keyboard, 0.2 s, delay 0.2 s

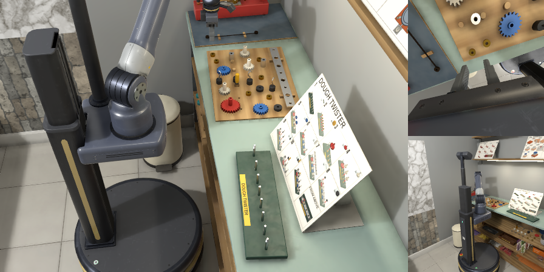R 11 1044 1635, 0 100 -1, 3 -1 -100, 34. Base. Camera 1162, -1 71 70, 100 2 0

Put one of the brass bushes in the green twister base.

> d1 f16 w1
